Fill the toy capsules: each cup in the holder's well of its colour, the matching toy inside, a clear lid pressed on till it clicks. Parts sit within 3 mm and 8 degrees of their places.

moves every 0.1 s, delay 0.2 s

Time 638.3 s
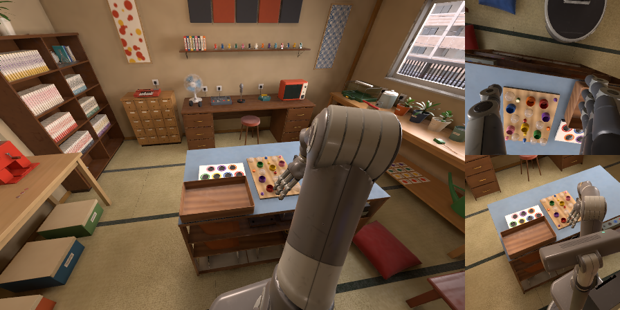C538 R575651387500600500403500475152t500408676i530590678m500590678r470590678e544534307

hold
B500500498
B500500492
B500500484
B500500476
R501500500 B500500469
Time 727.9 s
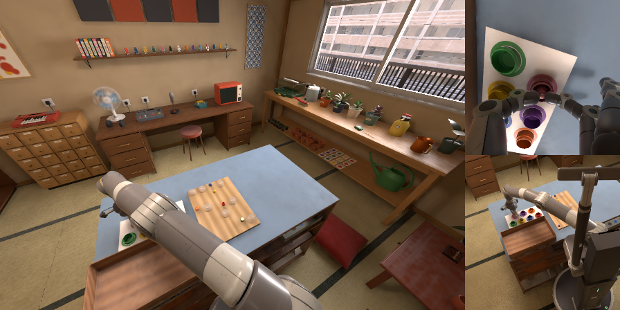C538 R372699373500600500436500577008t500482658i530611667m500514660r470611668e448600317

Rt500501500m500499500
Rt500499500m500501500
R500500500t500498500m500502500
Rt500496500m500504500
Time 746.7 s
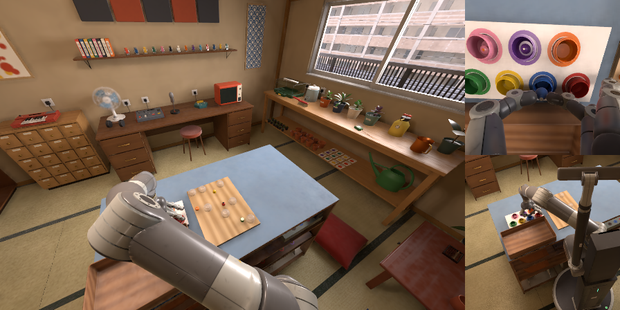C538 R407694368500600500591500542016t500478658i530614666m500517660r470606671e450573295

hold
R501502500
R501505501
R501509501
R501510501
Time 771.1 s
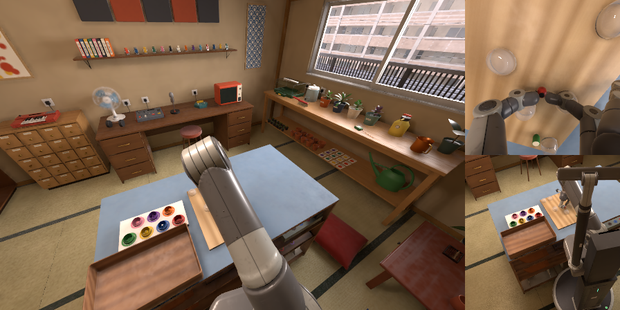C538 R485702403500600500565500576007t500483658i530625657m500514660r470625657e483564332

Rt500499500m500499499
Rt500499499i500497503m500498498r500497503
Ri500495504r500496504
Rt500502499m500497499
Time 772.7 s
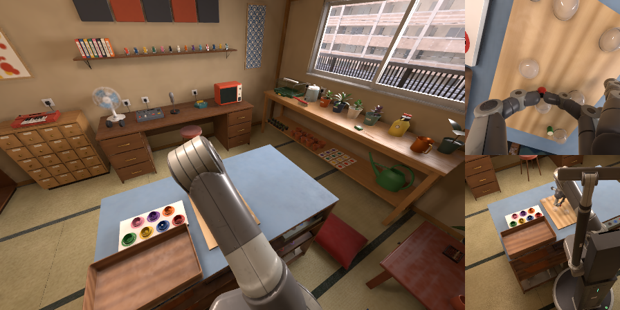C538 R472690397500600500565500576004t500484658i530616664m500512661r470618663e479558323

R453500480
R454500480499499500500
R454500480
R455500481
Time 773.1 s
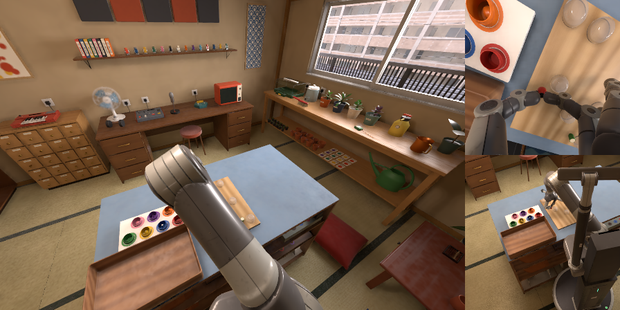C538 R452690388500600500565500576004t500484658i530616664m500512661r470618663e471559314

R457500481
R464501484
R473502488e487508489
R483504493e491506493
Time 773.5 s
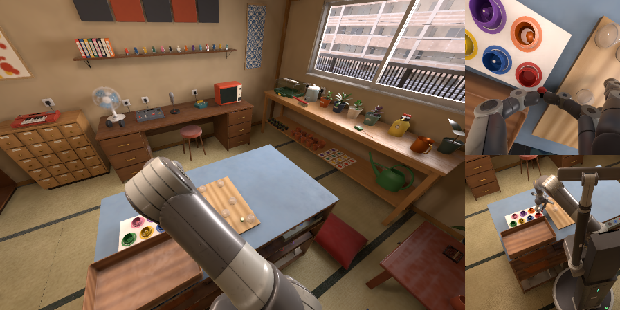C538 R432690380500600499565500576004t500484658i530616664m500512661r470618663e464562308

R491504497
R497503499
R499502500
R500501500
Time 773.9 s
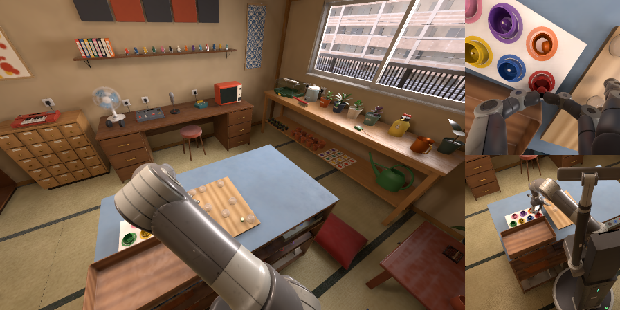C538 R426692377500600499565500576004t500484658i530616664m500512661r470618663e460565305

hold
hold
hold
R500503500
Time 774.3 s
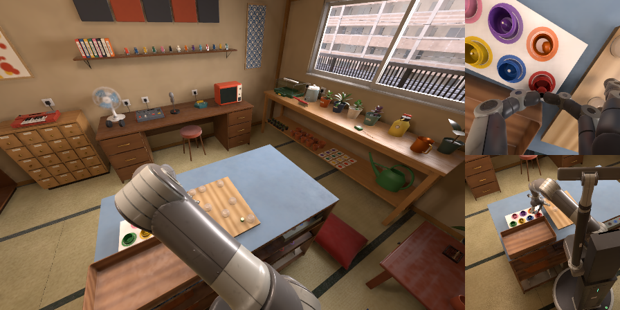C538 R426692377500600499565501576004t500484658i530616664m500512661r470618663e460565305

R500507500
R500513500
R500516500
R500513500
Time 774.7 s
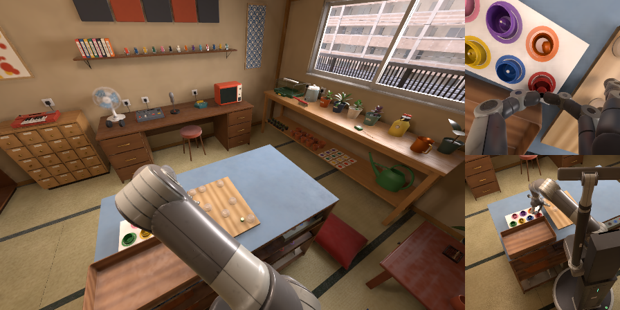C538 R426694377500600499565501576004t500484658i530616664m500512661r470618663e459566305

R500507500
R501503500
Rm500498499r500501499
R500500500t500501500m500499500r500501500
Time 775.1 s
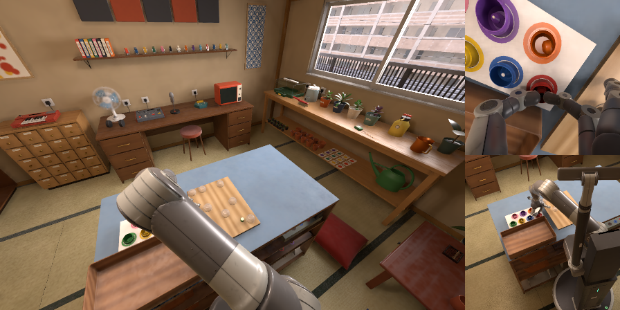C538 R426699377500600499564501576004t500484658i530616664m500512661r470618663e458569307

Rt500499500m500501500
Rt500497500m500502500
Rt500496500m500504500r500501500
Ri500503497m500506500r500503498
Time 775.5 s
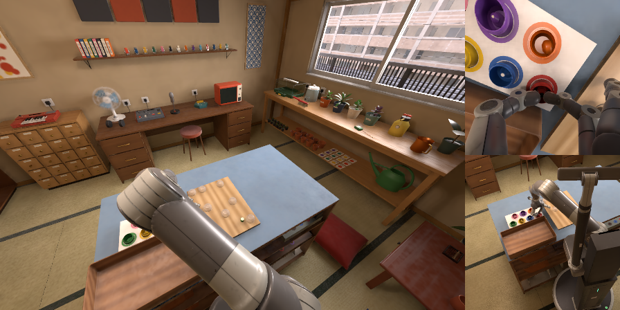C538 R426699377500600499565501576005t500484658i530616664m500512661r470618663e458569307

Ri500506495r500504497
Ri500507495r500504496
Ri500505496m500501499
Ri500503498r500503497
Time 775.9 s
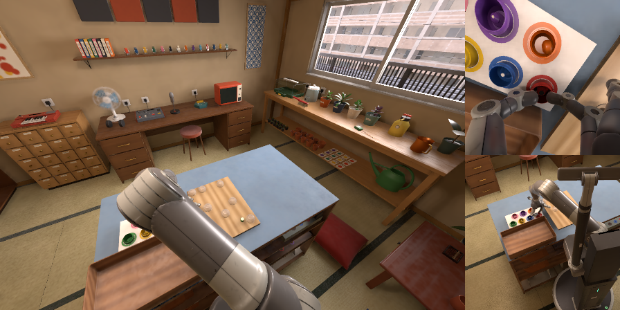C538 R426699377500600499565501576014t500480658i530620660m500517661r470622660e458569307

Rr500503497
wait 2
R500495500t500497500m500503500r500503497
R502489500r500503497
R510482500r500503497
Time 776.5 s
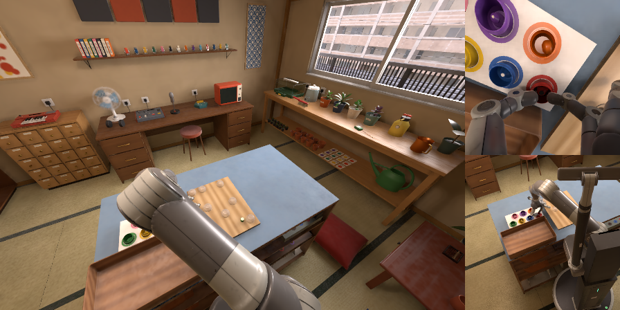C538 R426699377500600499565501576014t500480658i530625657m500518660r470619662e458569307

R520479500r500503497
R535483500500498500500
R547490500500497500500
R553495500500497500500
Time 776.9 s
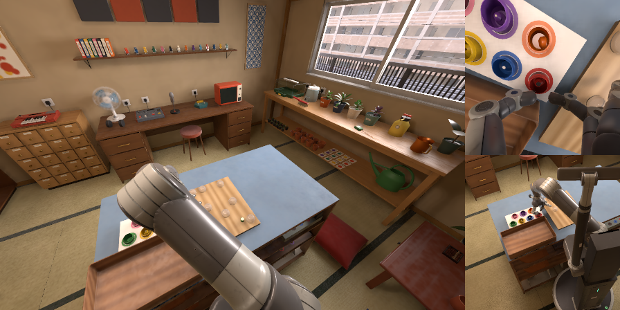C538 R430692377500600500564500576020t500477658i530625657m500521660r470617664e461563305

R554498499500497499500r500506495
R555500499500497499500
R555500500500497499500
R555500500500497499500r500505496
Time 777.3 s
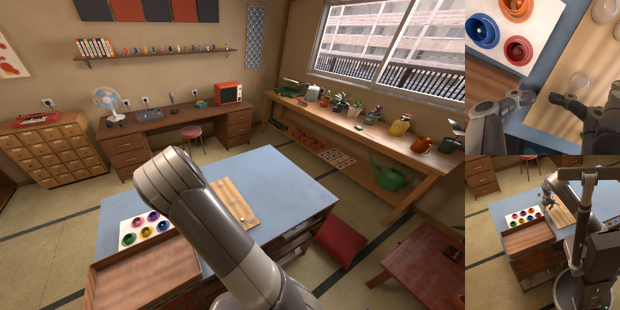C538 R452690377500600500561500579020t500477658i530625657m500521660r470616665e472554307

R554500499500497499500r500505496
R554500499500497499500r500505496e521491506
R554500499500497499500r500504496e521492507
R554500500501497499500e523492508
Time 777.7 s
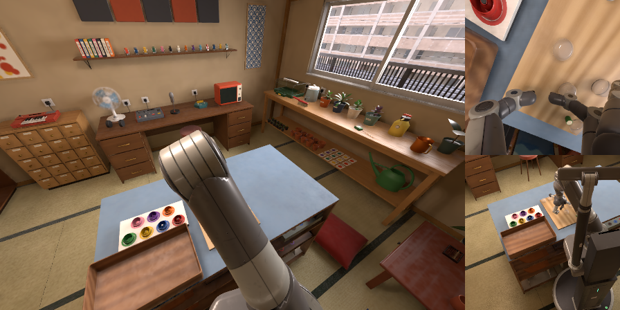C538 R476690377500600501557500582020t500477658i530625657m500521660r470620661e483547310

R552500500500497499500
R545501499500498499500
R536502500500498499500
R524503500
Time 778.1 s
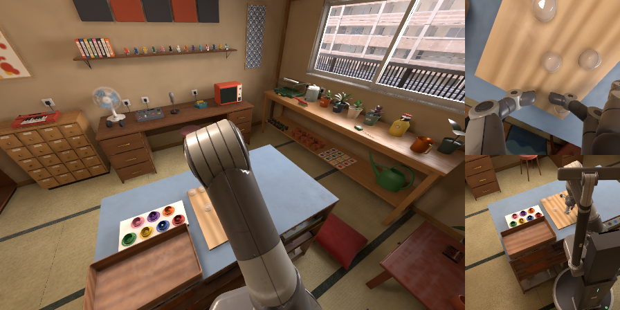C538 R500690377500600501553499585020t500477658i530625657m500521660r470624657e493544314

R513504500500499500500
R505504500
R502502500
hold
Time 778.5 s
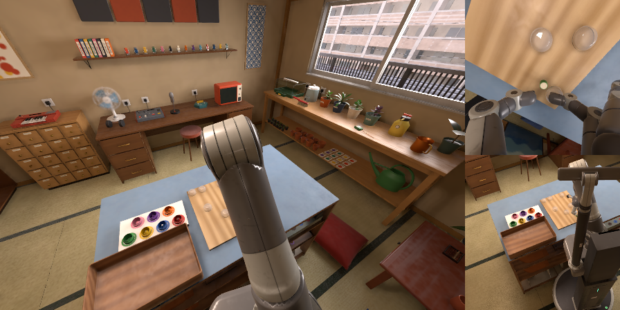C538 R511691377501600501551499586020t500477658i530625657m500521660r470624657e499543317

hold
hold
R500505500
R500511501
R501519502
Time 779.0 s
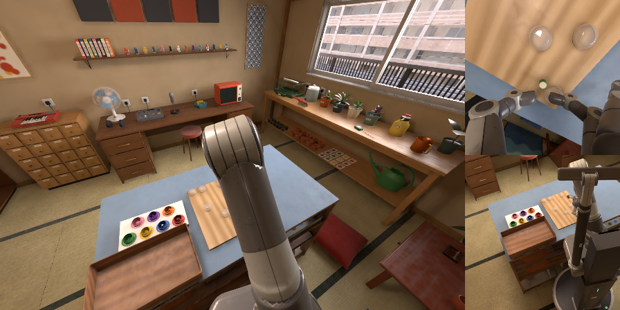C538 R512692377501600501550498586020t500477658i530625657m500521660r470624657e499543318

R501523502
R501519501
R500511500
R500505500
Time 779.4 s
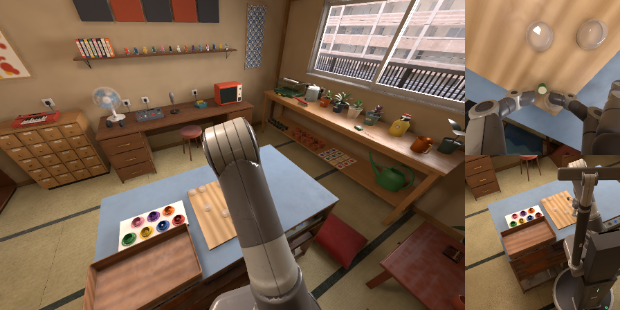C538 R512699377501600501550499586020t500477658i530625657m500521660r470624657e498548323

R500501500
hold
Rt500504500m500496500
Rt500505500m500495500
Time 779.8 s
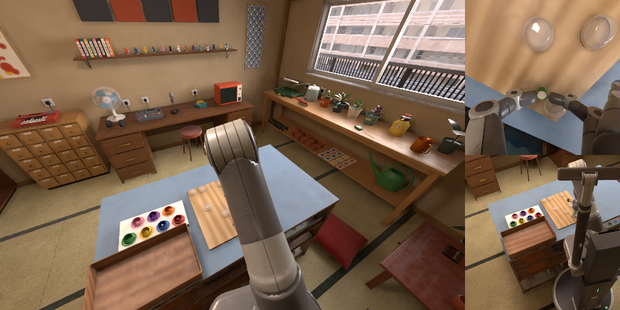C538 R512702377501600501550498586020t500477658i530625657m500521660r470624657e498549326

hold
Rt500504500m500495500
Rt500499500m500499500
Rt500500499i500498501m500497498r500497502
